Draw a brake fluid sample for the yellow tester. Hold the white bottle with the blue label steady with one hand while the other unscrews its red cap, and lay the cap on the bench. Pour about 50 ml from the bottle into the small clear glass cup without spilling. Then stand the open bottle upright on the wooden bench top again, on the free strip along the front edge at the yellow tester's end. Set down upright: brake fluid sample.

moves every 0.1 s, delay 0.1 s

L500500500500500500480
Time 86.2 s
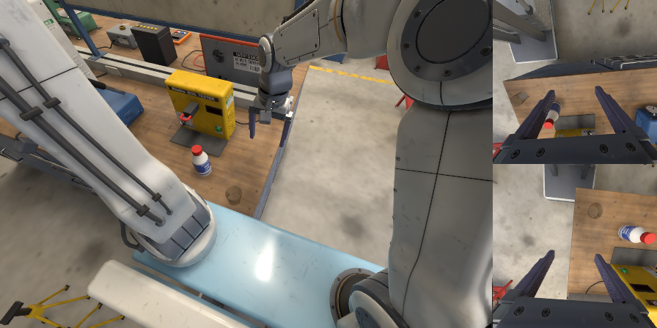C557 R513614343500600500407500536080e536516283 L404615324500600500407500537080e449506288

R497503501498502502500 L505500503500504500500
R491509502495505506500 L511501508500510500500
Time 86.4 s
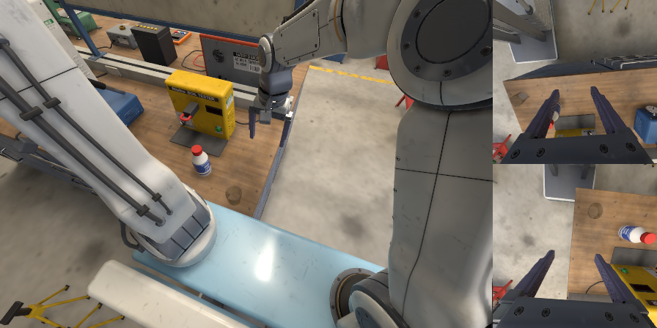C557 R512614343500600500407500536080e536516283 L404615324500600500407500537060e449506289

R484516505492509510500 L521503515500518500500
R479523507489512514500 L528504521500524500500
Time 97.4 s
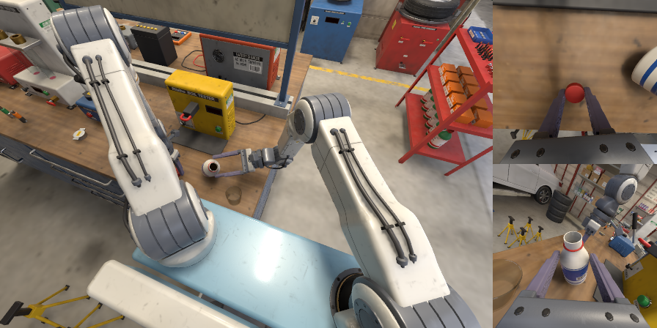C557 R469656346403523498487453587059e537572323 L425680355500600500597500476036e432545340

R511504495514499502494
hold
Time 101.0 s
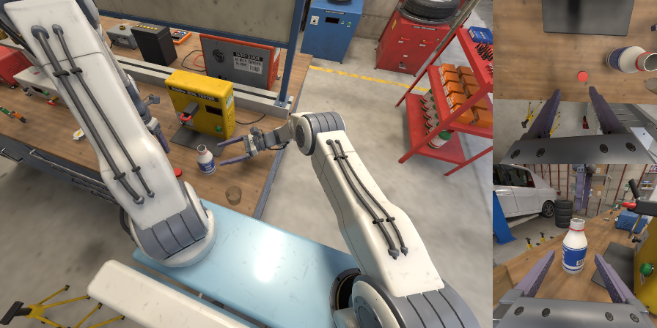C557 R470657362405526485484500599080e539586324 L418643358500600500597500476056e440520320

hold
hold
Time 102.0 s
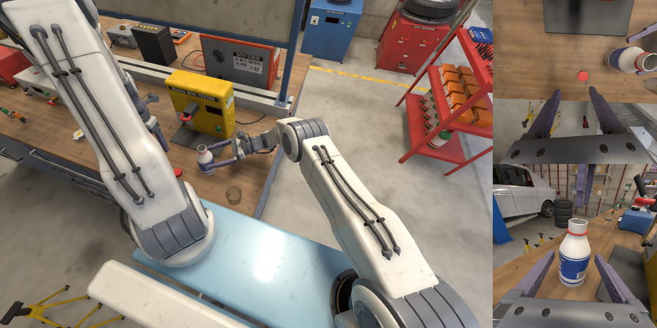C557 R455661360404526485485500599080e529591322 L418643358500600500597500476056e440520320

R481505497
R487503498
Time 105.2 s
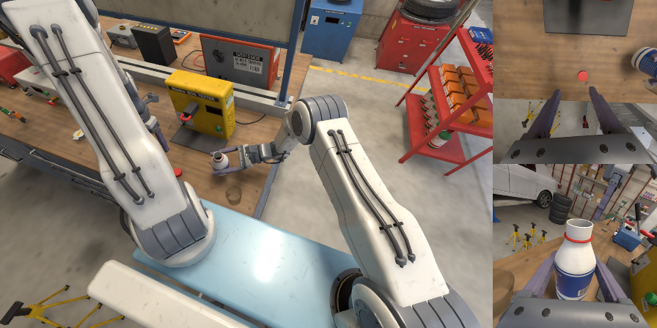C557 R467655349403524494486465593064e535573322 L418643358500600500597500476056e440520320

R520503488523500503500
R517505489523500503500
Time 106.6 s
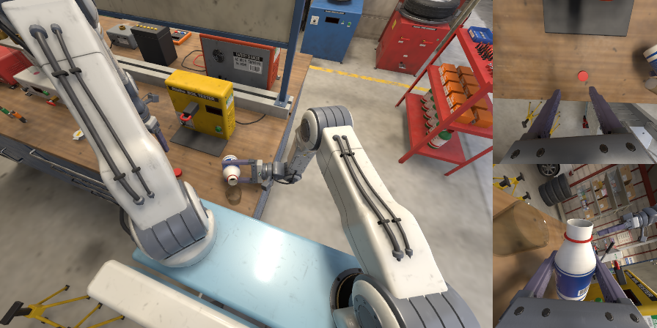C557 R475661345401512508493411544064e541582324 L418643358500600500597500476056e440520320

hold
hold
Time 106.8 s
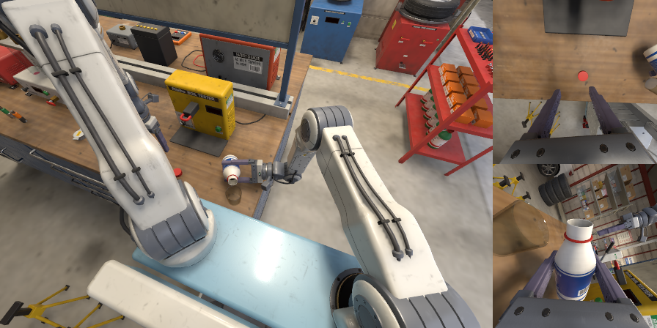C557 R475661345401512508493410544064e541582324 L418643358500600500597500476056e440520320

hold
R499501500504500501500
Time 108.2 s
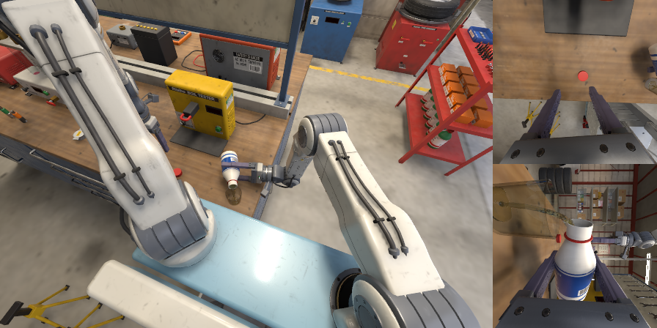C557 R475660346401502511499400509064e540587324 L418643358500600500597500476056e440520320

hold
hold
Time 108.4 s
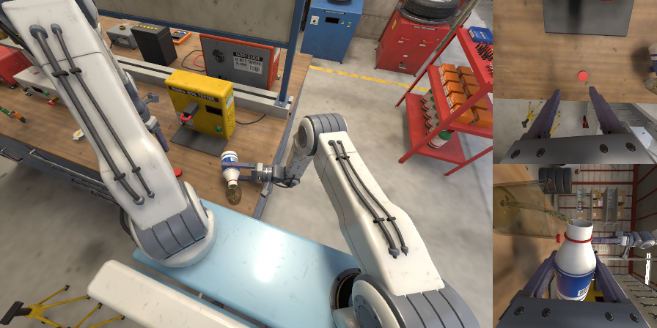C557 R475660346401502511499400509064e540587324 L418643358500600500597500476056e440520320

R500497500503500500500
R500495500505501500500
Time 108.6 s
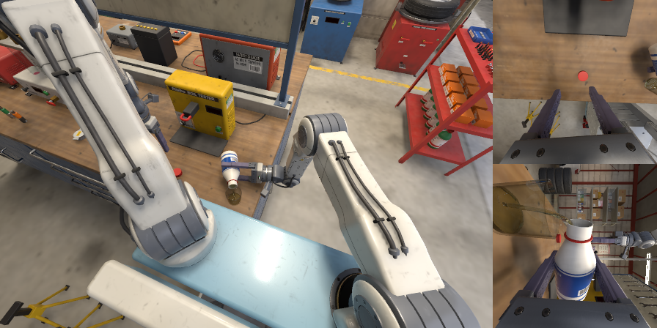C557 R475660346401502511499400509064e540587324 L418643358500600500597500476056e440520320

R500494500506501500500
R500495499505500501500
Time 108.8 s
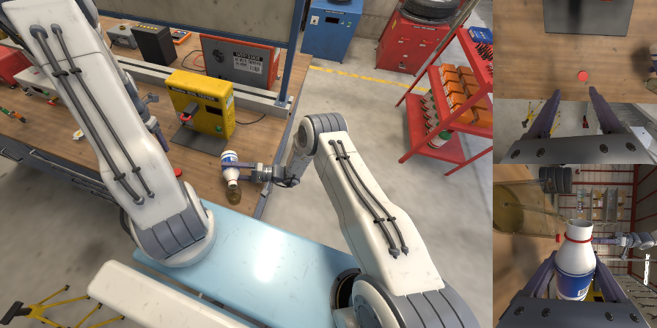C557 R475659346401502511499400506064e540586324 L418643358500600500597500476056e440520320

hold
R500499499502500501500
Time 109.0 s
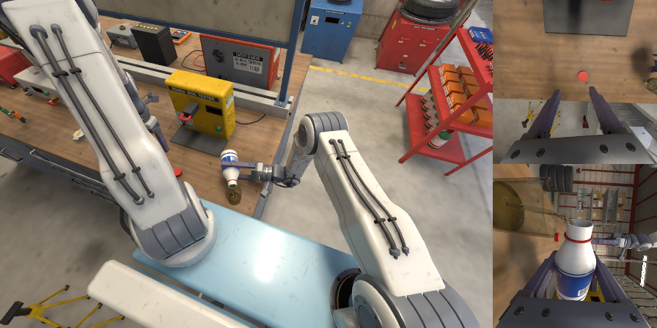C557 R475658346401501511500400503064e540586324 L418643358500600500597500476056e440520320

R500500500501500500500
hold
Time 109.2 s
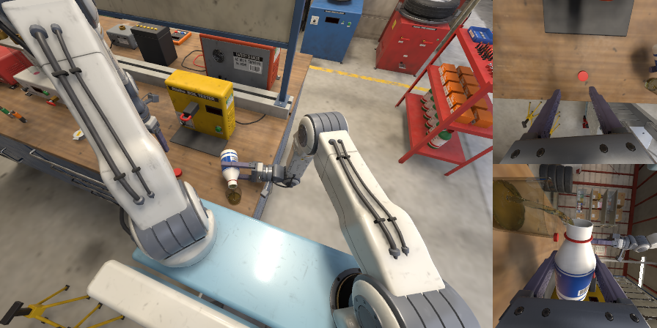C557 R475658346401500511500400502064e540586324 L418643358500600500597500476056e440520320

hold
hold
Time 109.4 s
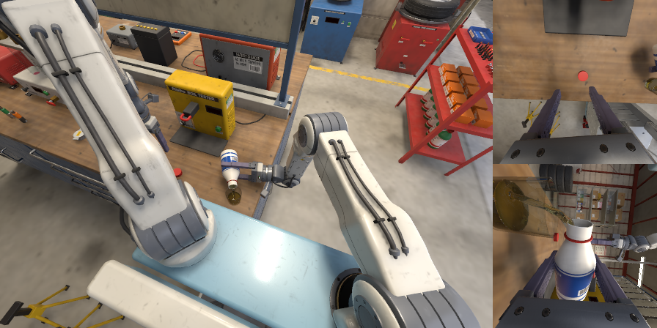C557 R475658346401500511500400502064e540586324 L418643358500600500597500476056e440520320

hold
hold
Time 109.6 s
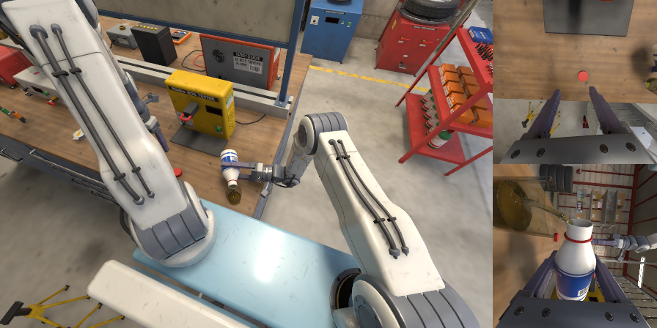C557 R475658346401500511500400502064e540586324 L418643358500600500597500476056e440520320

hold
hold
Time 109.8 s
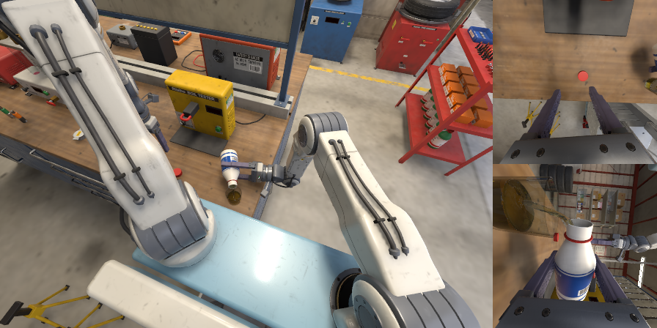C557 R475658346401500511500400502064e540586324 L418643358500600500597500476056e440520320

hold
R500503500493500499500
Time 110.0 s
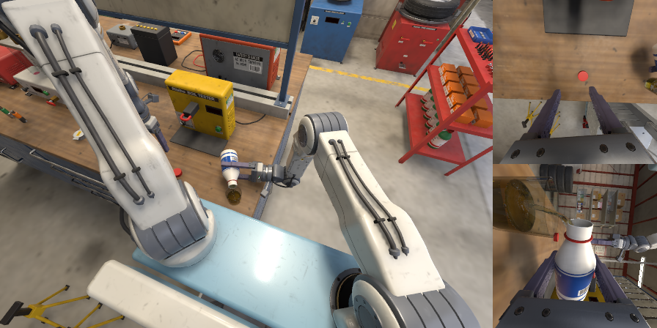C557 R475658346401500511500400502064e540586324 L418643358500600500597500476056e440520320

R500507501486500498500
R500508501480500497500
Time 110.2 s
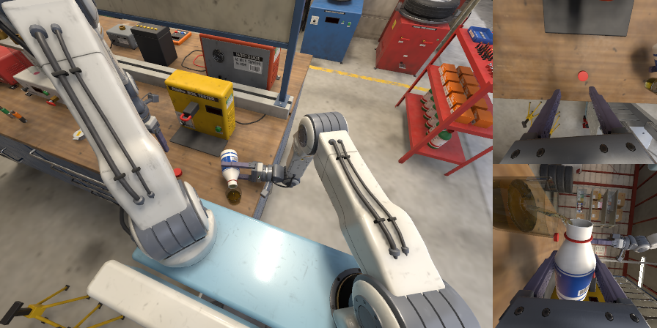C557 R475659346401501511499400505064e540586324 L418643358500600500597500476056e440520320

R500507500477500496500
R501504499477500496500
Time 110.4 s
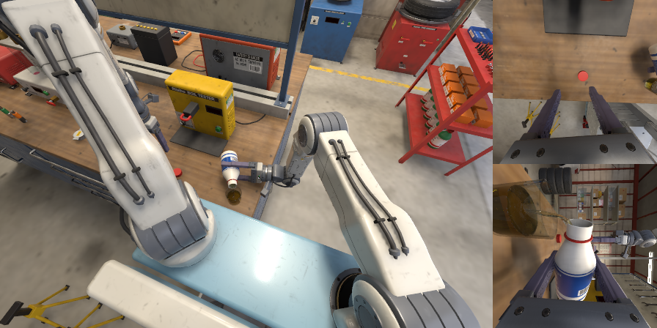C557 R475660346401504511498401517064e540585324 L418643358500600500597500476056e440520320

R501501498476500496500
R501498498477500496500
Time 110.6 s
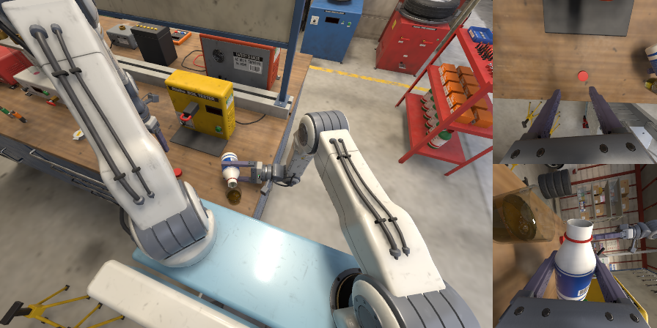C557 R475661346401508510495405530064e540584324 L418643358500600500597500476056e440520320

R501495497476500496500
R501494496477500496500
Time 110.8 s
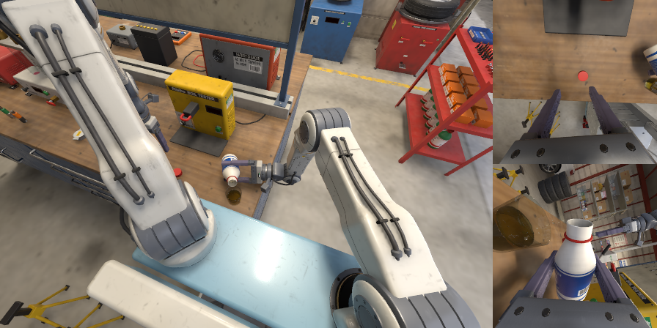C557 R475661345401512509493410543064e540581324 L418643358500600500597500476056e440520320

R500493495477500496500
R499492496477500497500
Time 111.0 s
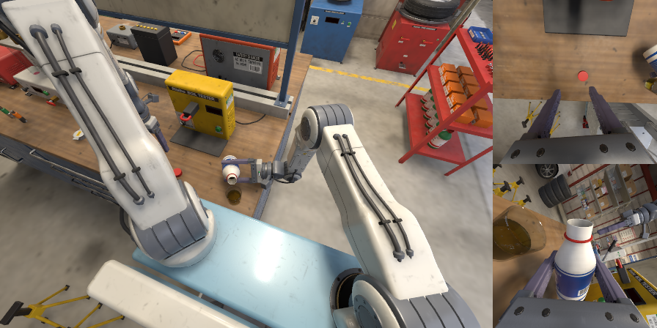C557 R475660345401515507491417555064e540578324 L418643358500600500597500476056e440520320

R497492496476500497500
R495491498476500497500
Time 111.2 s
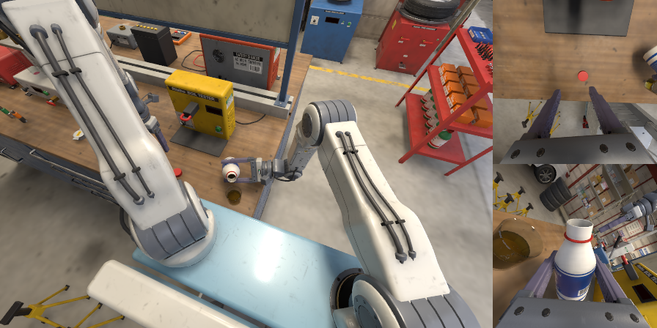C557 R475659344402518505490425566064e540576324 L418643358500600500597500476056e440520320

R493491500477500496500
R490492502477500496500
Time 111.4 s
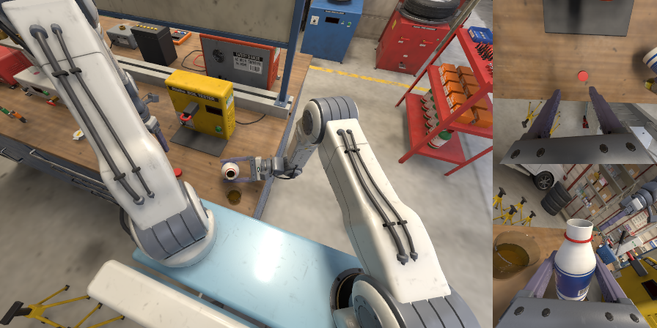C557 R474657344402520502488436576064e539573323 L418643358500600500597500476056e440520320

R487493503477500496500
R484496504476500496500
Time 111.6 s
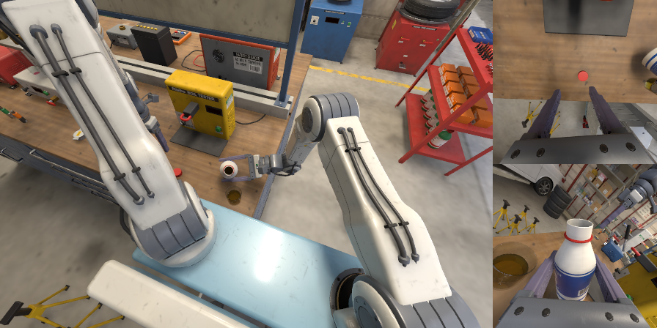C557 R473656344403522499487446583064e538572323 L418643358500600500597500476056e440520320

R482497505476500497500
R481498506476501497500
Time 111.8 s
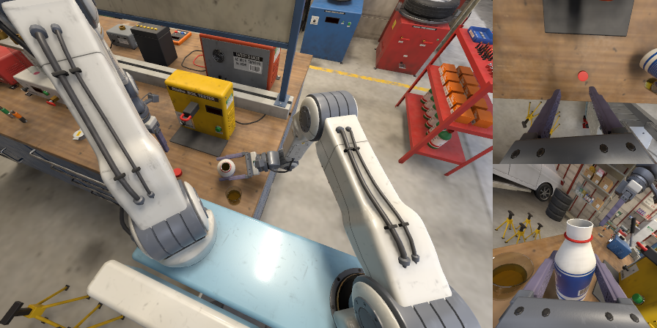C557 R470655345403524496486459590064e536571322 L418643358500600500597500476056e440520320

R480498506477501496500
R478499506477501496500
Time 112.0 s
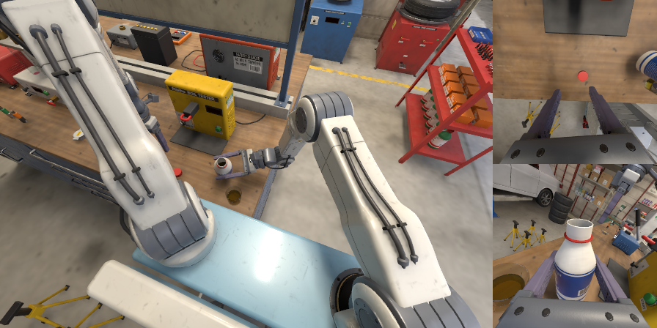C557 R467655346403525492485472595064e534572322 L418643358500600500597500476056e440520320

R476501506477500496500
R473508505482500498500
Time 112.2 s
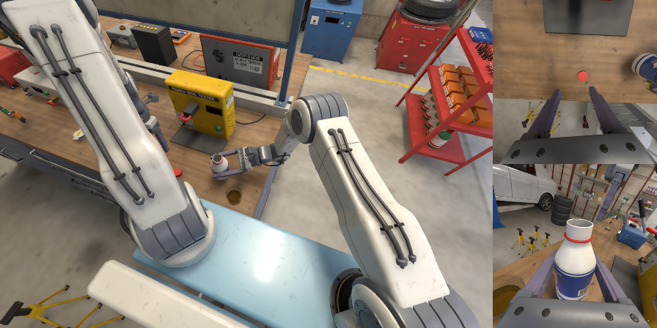C557 R463655347404526489485485598064e531573322 L418643358500600500597500476056e440520320

R473514504487500498500
R479519502
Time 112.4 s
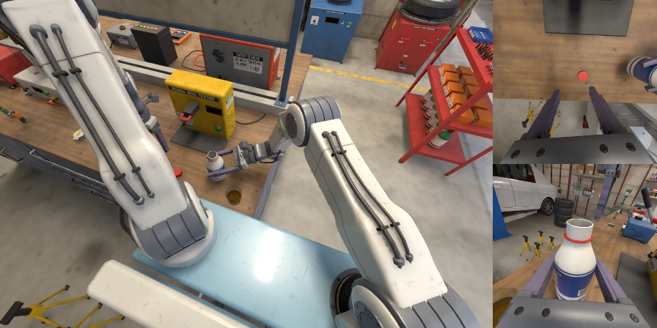C557 R458656348404526486485496599064e528577321 L418643358500600500597500476056e440520320

R487519502
R495516501
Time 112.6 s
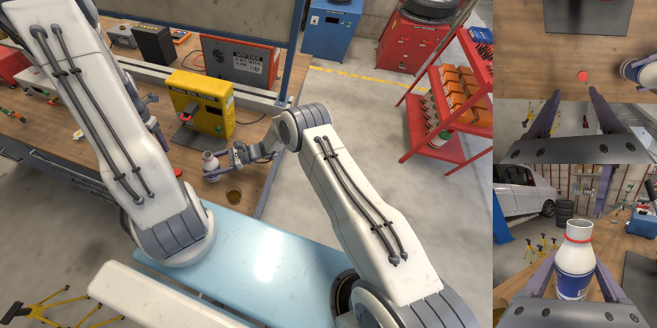C557 R455660348405526485484500599064e527581321 L418643358500600500597500476056e440520320

R498510501
R500505500
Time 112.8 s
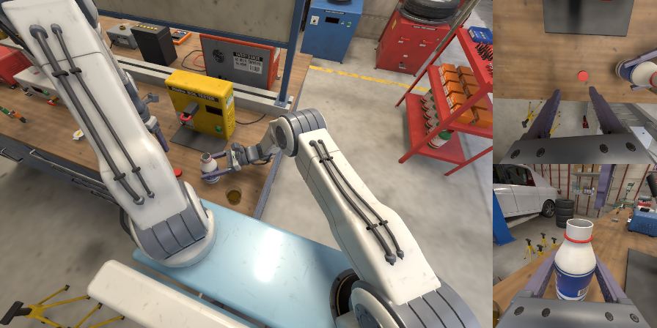C557 R454662348405526485485500599064e526583321 L418643358500600500597500476056e440520320

hold
hold
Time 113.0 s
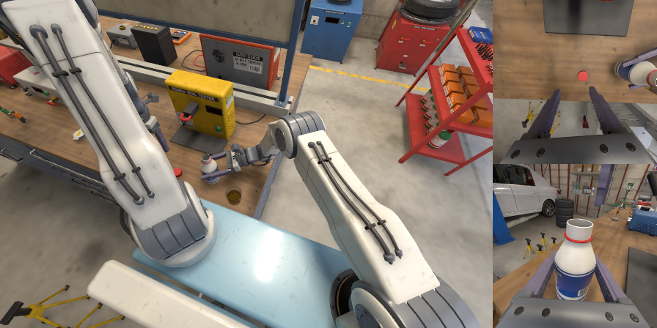C557 R454663348405526485485500599064e526584321 L418643358500600500597500476056e440520320

hold
R500500500500500500516
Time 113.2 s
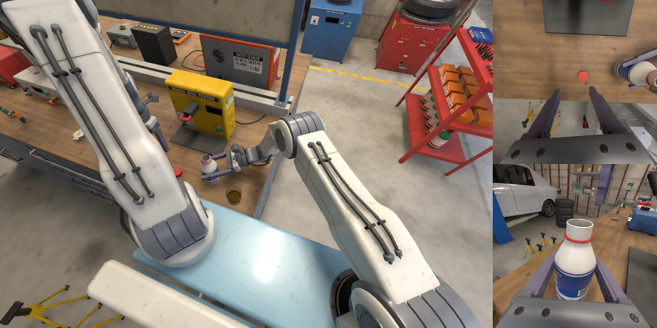C557 R454663348405526485485500599064e526584321 L418643358500600500597500476056e440520320

hold
hold
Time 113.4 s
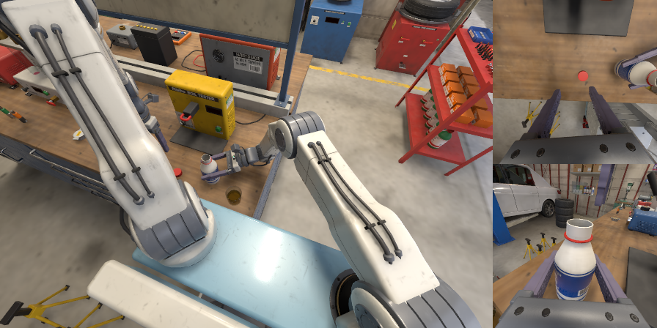C557 R454663348405526485485500599080e526584321 L418643358500600500597500476056e440520320

hold
R503499500
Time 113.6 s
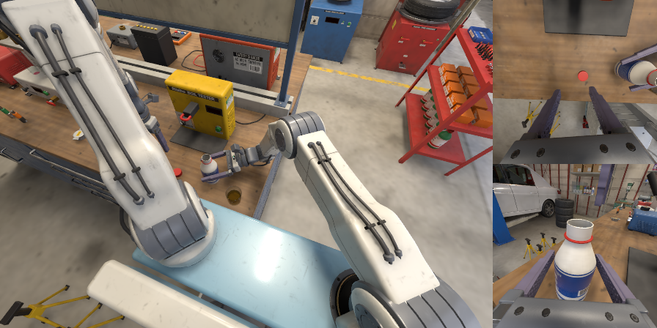C557 R454663348405526485485500599080e526584321 L418643358500600500597500476056e440521320

R508498501
R516495502
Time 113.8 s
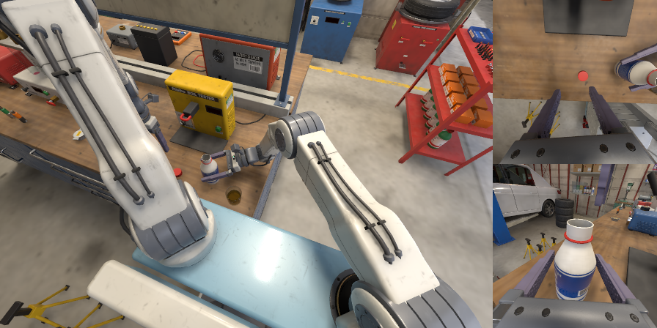C557 R454663348405526485485500599080e527583321 L418643358500600500597500476056e440521320

R523492504
R531488505
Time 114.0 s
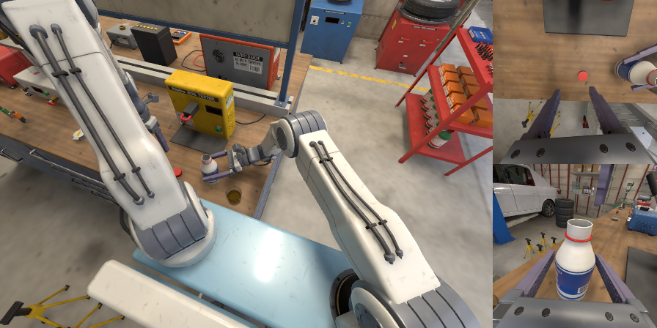C557 R457662349405526486485500599080e529582322 L418643358500600500597500476056e440521320

R538482506
R544477506
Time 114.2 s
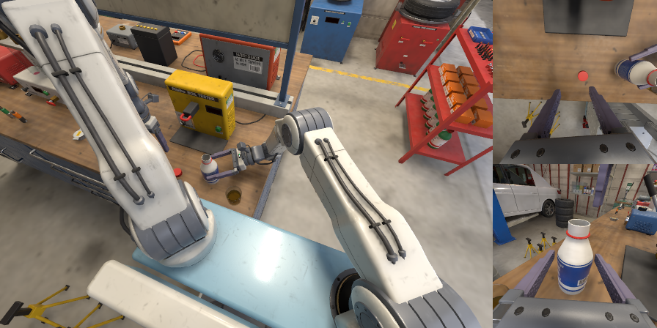C557 R462660350405526486485500599080e533580323 L418643358500600500597500476056e440520320

R546470507
R544465507
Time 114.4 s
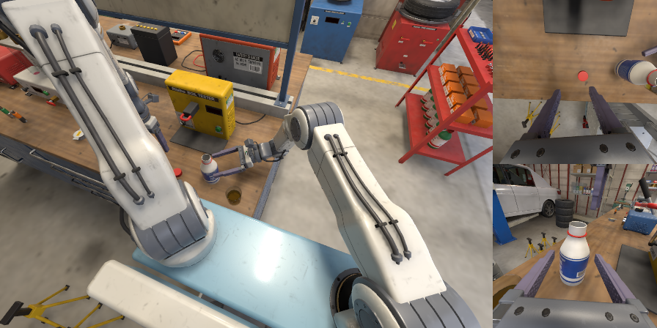C557 R470657351405526486485500599080e538575323 L418643358500600500597500476056e440520320

R540461506
R533462505
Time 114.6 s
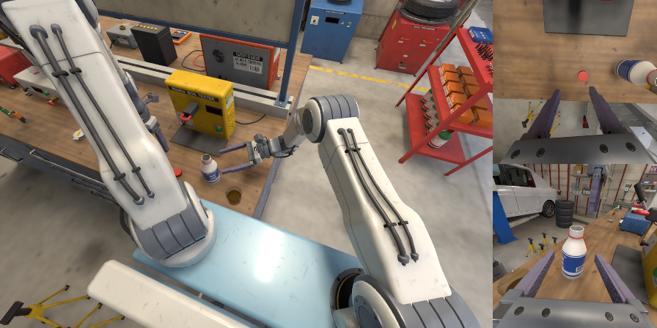C557 R477651352405526486485499599080e543570323 L418643358500600500597500476056e440520320

R524467503
R515477502
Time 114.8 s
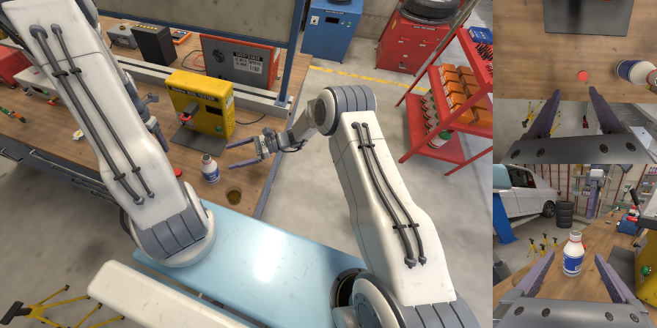C557 R482644353405526486485500599080e546564322 L418643358500600500597500476056e440520320

hold
R502495500
